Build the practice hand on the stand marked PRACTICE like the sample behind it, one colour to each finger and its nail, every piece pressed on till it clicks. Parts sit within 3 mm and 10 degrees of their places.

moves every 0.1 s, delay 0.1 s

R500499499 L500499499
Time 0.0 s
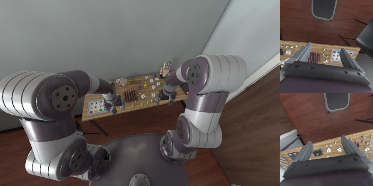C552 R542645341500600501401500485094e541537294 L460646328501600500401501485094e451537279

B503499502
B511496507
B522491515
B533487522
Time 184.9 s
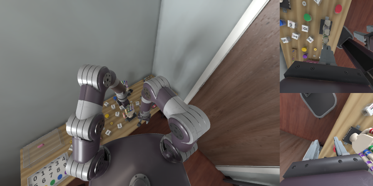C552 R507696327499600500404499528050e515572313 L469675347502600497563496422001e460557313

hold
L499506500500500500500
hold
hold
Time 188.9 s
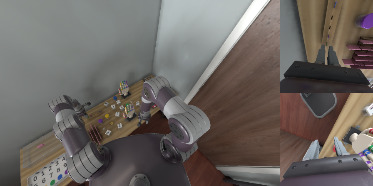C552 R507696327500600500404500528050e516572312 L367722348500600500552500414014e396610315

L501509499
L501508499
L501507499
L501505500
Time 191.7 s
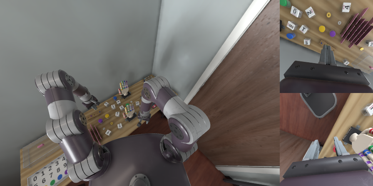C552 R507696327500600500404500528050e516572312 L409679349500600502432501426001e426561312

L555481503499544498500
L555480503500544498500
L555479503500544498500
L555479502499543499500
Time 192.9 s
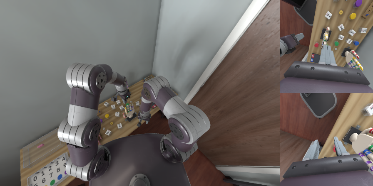C552 R506696327499600500404499528050e515572313 L474660351502600497433503574001e461551306

L505501498
hold
hold
hold
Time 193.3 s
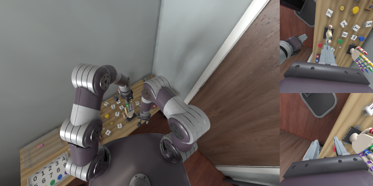C552 R507696327499600500404499528050e516572312 L476660350502600497437504578001e462551306

hold
L501507500
L501515500
L501519500
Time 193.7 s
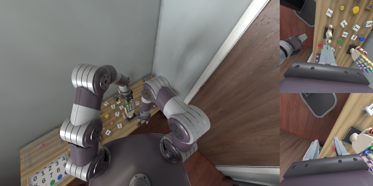C552 R507696327499600500404499528050e516572313 L476661351502600497437504577001e462552306

L500517500
L499512500
L499506501
L498503501
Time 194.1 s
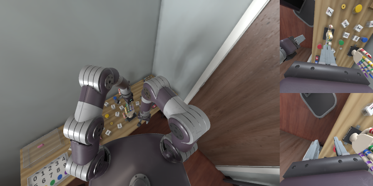C552 R507696327499600500404499528050e516572312 L476669351502600497437504577001e463556310

L497503502
L498505501
L500506499
L501504499
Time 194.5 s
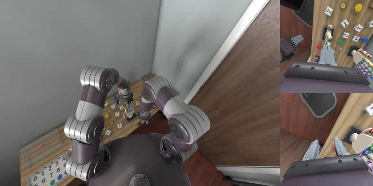C552 R507696327499600500404499528050e516572313 L476671352502600497437504577001e463558312

hold
hold
L501502500
L500504500
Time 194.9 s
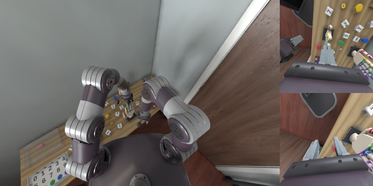C552 R507696327499600500404499528050e516572313 L476672352502600497437504577001e463558312

L500505500
L501505500
hold
hold
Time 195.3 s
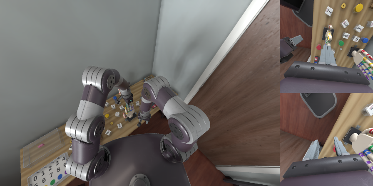C552 R507696328499600500404499528050e516572313 L476672352502600497437504577001e463559313

L500500500500500500500
hold
hold
hold
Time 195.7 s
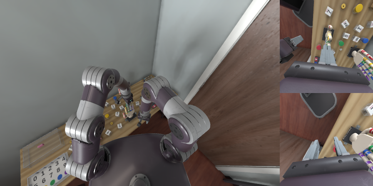C552 R507696327499600500404499528050e516572313 L476672352502600496437504577001e463558312

L500499499500500500500
hold
hold
hold
L500499499501500500513
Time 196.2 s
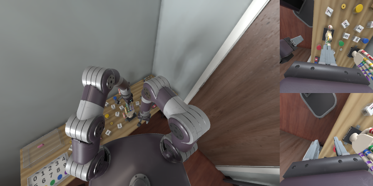C552 R507696327499600500404499528050e516572312 L476672351502600496437505577001e463558312

hold
hold
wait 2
L500495499
L500487499501501499500
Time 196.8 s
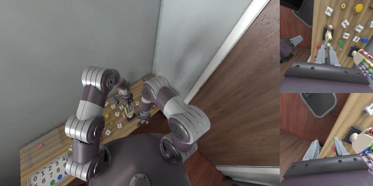C552 R507696327499600500404499528050e516572312 L476672351502600496437504577014e463558312

L498471500
L493454500500500500500
L482448500
L470453501
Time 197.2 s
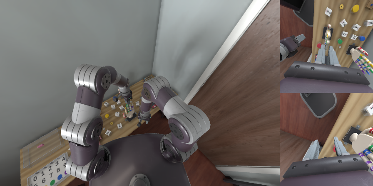C552 R507696327499600500404499528050e515572312 L474658352503600497437504578014e459549304

L457471503
L446493505
L442513506500495501500
L444527505500486501500
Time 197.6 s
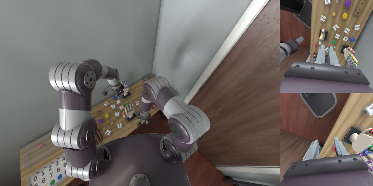C552 R507696327499600500404499528050e516572313 L455649354503600497437504577014e449547303

L451533504500474501500
L458535503500463501500
L464535503501456501500
L467536503501452502500
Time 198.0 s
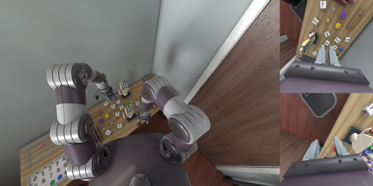C552 R507696327499600500404499528050e516572312 L436663356504600498411504546014e439555310

L470536503501451502500
L472536503500451501500
L474536502501451501500
L475536502501450501500
